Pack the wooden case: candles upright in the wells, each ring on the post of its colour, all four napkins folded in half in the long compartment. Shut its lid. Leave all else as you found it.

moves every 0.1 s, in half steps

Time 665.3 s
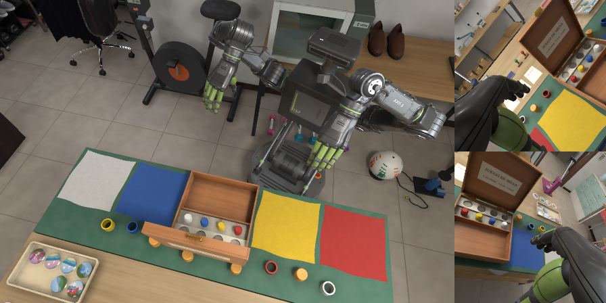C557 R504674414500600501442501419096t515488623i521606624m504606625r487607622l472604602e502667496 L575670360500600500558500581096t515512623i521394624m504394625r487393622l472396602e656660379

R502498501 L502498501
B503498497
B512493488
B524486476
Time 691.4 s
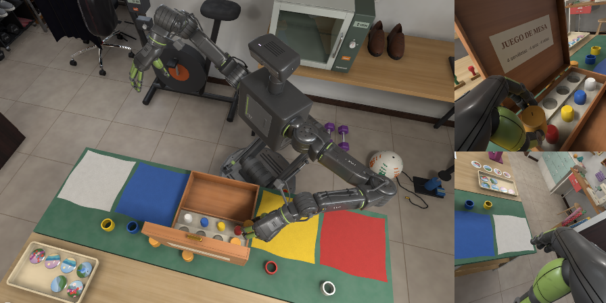C557 R439674435500600501419501441096t515488623i521606624m504606625r487607622l472604602e462667514 L526739324454586520567519571034t515479625i524430625m506431625r490458556l478459551e638716348

hold
L497500501
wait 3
R499500502
R502502501499500497500
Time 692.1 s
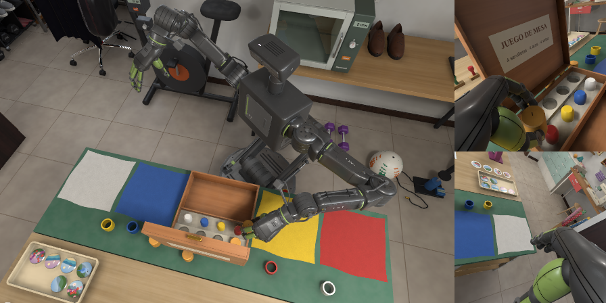C557 R439674435501600501419501441096t515488623i521606624m504606625r487607622l472604602e462667514 L525740324454586520567519571034t515479625i524430625m506431625r490458556l478459551e638716348

R505504499497498493500
R509506496495498490500
R512506496492498486500e499502509
R518508494490496482500e500502512
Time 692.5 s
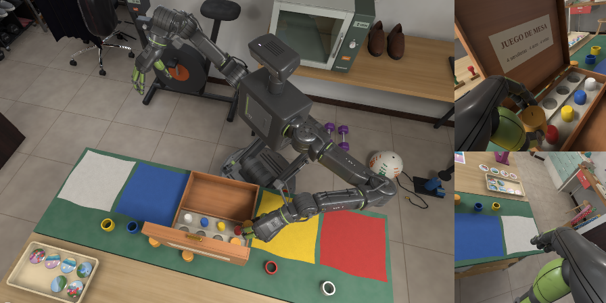C557 R442675434509600497420505440096t515488623i521606624m504606625r487607622l472604602e462668514 L525740324454586520567519571034t515479625i524430625m506431625r490458556l478459551e638716348

R523508493489496479500e498506511
R526510492487496476500e495510511
R531508491485496470500e494512513
R536506491484496465500e493514515
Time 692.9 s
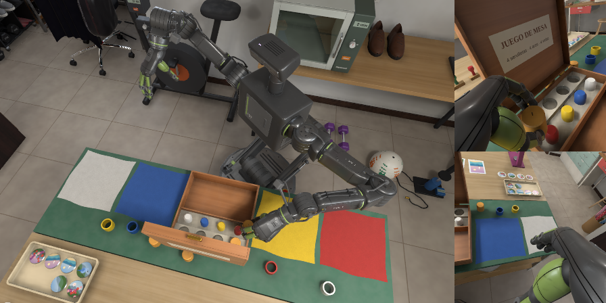C557 R449677431529595488424515437096t515488623i521606624m504606625r487607622l472604602e461670517 L525740324454586520567519571034t515479625i524430625m506431625r490458556l478459551e638716348

R540502492482496461500e495514516
R545496492481496458500e496516518
R545490495480496453500e496518518
R547482496480498448500e495520520
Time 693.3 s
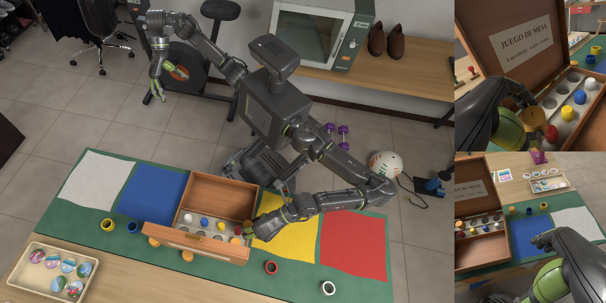C557 R460676429558578476433529432096t515488623i521606624m504606625r487607622l472604602e460673521 L525740324454586520567519571034t515479625i524430625m506431625r490458556l478459551e638716348

R548474499479498445500e494520522
R547464500478498440500e494522522
R540452496477504434500e495522520
R528438477475514429500e493522515
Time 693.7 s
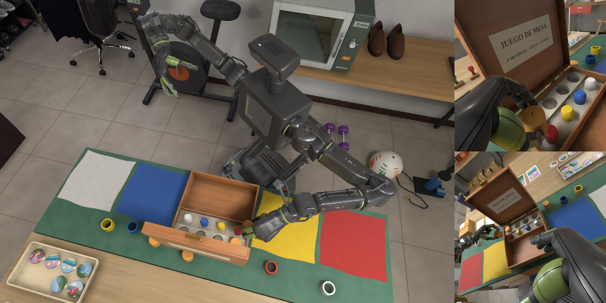C557 R471665427585539465449545427096t515488623i521606624m504606625r487607622l472604602e459678525 L525740324454586520567519571034t515479625i524430625m506431625r490458556l478459551e638716348

R515428460472520422500e491518506
R499420455474524416500
R482418461476526408500
R463420468479526403500
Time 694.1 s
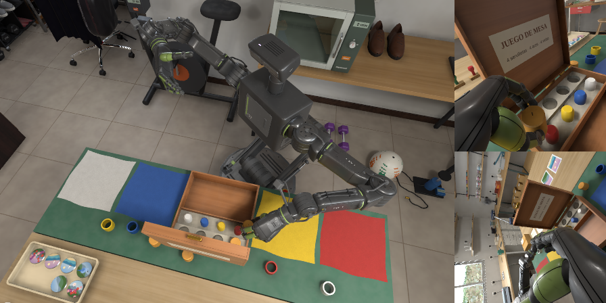C557 R470646417581475447470559425096t515488623i521606624m504606625r487607622l472604602e457682526 L525740324454586520567519571034t515479625i524430625m506431625r490458556l478459551e638716348

R442428476482526398500
R423438484484524395500e495516509
R412456486486522396500
R407476488488524404500
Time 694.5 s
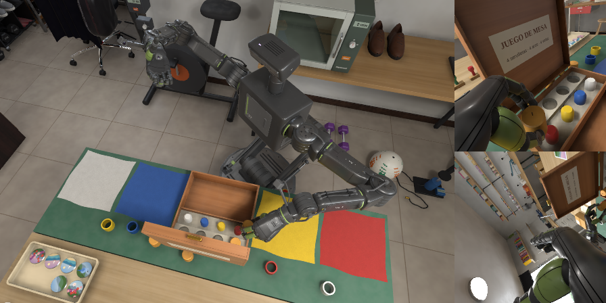C557 R451632413530424442504562421096t515488623i521606624m504606625r487607622l472604602e455686527 L525740324454586520567520571034t515479625i524430625m506431625r490458556l478459551e638716348

R406492490488526411500
R407508495488526416500
R407522502488526416500
R406538508487528417500
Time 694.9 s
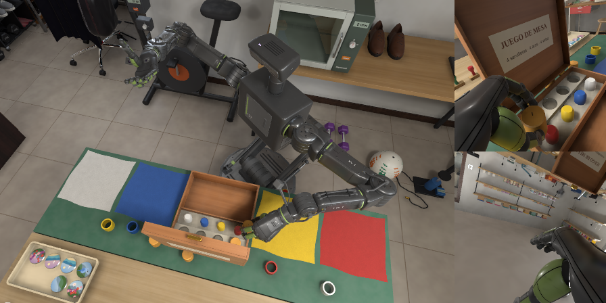C557 R429635412467421449522546414096t515488623i521606624m504606625r487607622l472604602e454688527 L525740324454586520567519571034t515479625i524430625m506431625r490458556l478459551e638716348

R412552514486528419500e497506498
R417566522486530419500
R426574530484530422500
R437586534485532425500
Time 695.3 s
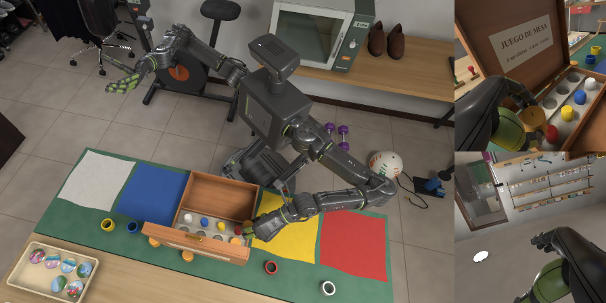C557 R410651418419451469523522405096t515488623i521606624m504606625r487607622l472604602e453690527 L525740324454586520567519571034t515479625i524430625m506431625r490458556l478459551e638716348

R446592539484534430500
R457594544484536434500
R468596549486538438500e498502499
R479596553488538443500
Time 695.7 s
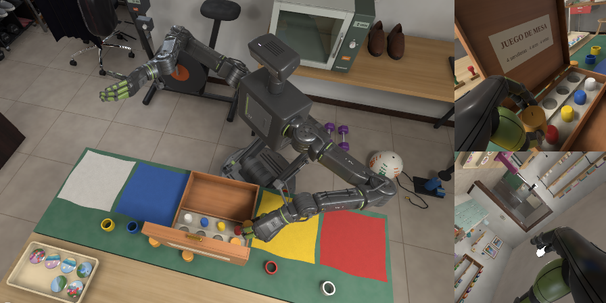C557 R401674428400494497502506400096t515488623i521606624m504606625r487607622l472604602e452692527 L525740324454586520567519571034t515479625i524430625m506431625r490458556l478459551e638716348

R489592557487540448500
R499588556490540452500
R502582558487538452500
R499578560475536445500
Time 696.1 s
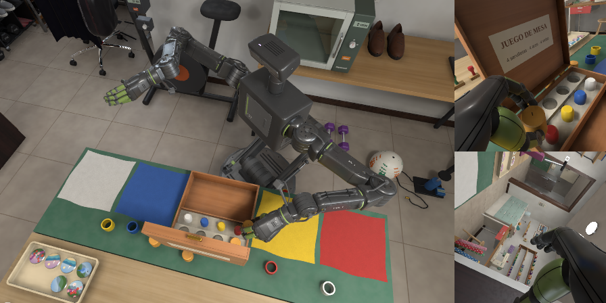C557 R401694442408531524475500403096t515488623i521606624m504606625r487607622l472604602e451694527 L525740324454586520567519571034t515479625i524430625m506431625r490458556l478459551e638716348

R497574559466532437500
R501566557463530438500
R509556550465530441500e503530523
R516548543471528447500e501528517
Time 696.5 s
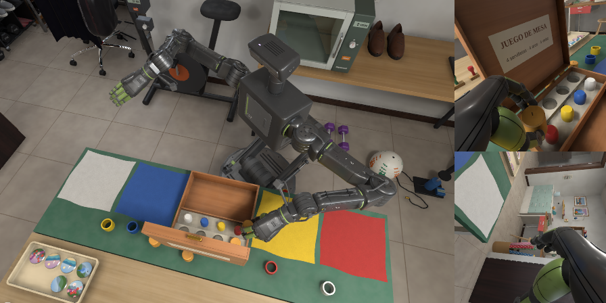C557 R403710453438574528451492413096t515488623i521606624m504606625r487607622l472604602e452699532 L525740324454586520567519571034t515479625i524430625m506431625r490458556l478459551e638716348

R518540536474524454500e503526518
R518532532477522460500
R517526527481520465500
R517520522485516470500 L500498500
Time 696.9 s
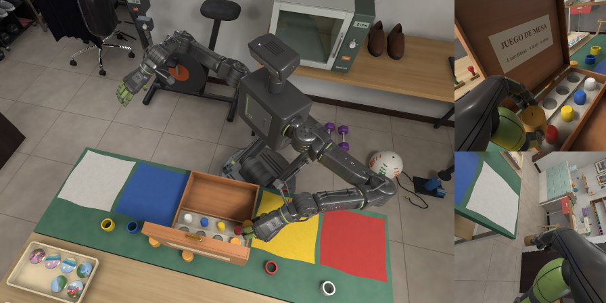C557 R408717460467592522436496423096t515488623i521606624m504606625r487607622l472604602e453704536 L525740324454586520567519571034t515479625i524430625m506431625r490458556l478459551e638716348

R515514518488514474500
R512510514491510480500
R510508511494508487500
R506504506495504492500
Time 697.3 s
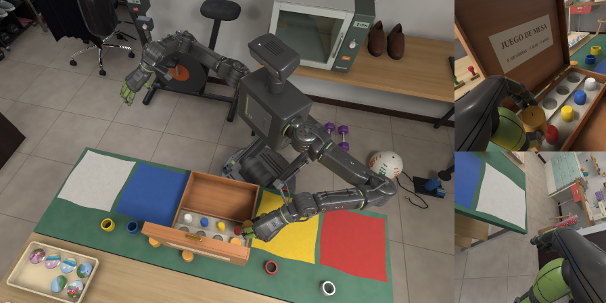C557 R412720462480596518430500428096t515488623i521606624m504606625r487607622l472604602e454705538 L525739324454586520567519571034t515479625i524430625m506431625r490458556l478459551e638716348

R502500501498502496500
hold
hold
hold
Lt501481495i498510498m501507498r500499499
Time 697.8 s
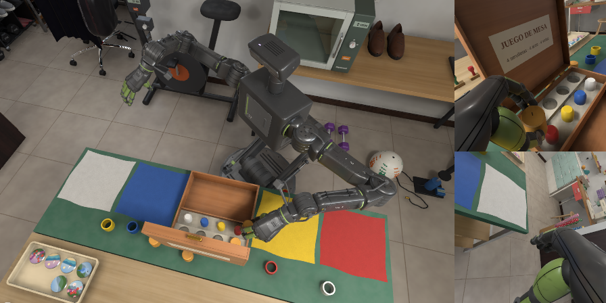C557 R412720462482597518430500429096t515488623i521606624m504606625r487607622l472604602e454705538 L525740324454586520567519571034t515479625i524430625m506431625r490458556l478459551e638716348

L497498501
B500499502
L496498500500502500500 B500499503
L496498500 B501499504
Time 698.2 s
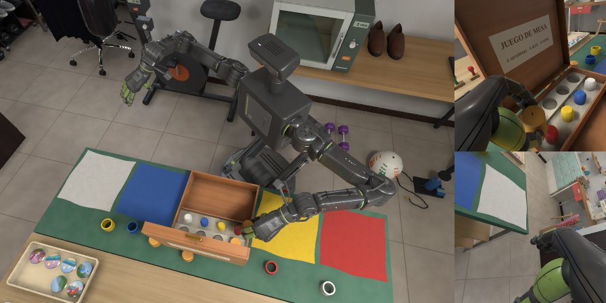C557 R411720462481597518431500428096t515488623i521606624m504606625r487607622l472604602e454705538 L525739324454586520568520571034t515479624i524430626m507430626r490457556l478459551e638716348

L493500500500502500500 B501498505
L491500499500502500500 B501497506
L490498501500502500500 B500497507
L489498503500504500500 B501497508
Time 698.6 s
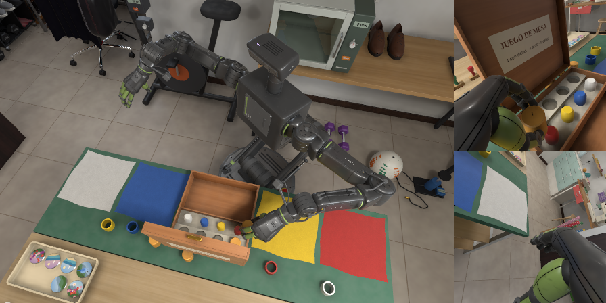C557 R410720459481597517432500427096t515488623i521606624m504606625r487607622l472604602e452705537 L525740324454586520567519571034t515479624i524430626m507430626r490457556l478459551e637716349

L488498500500504500500 B501497509
L487498499500504500500 B501497510
L486498501500504500500 B501496511
L485498502500506500500 B501495512
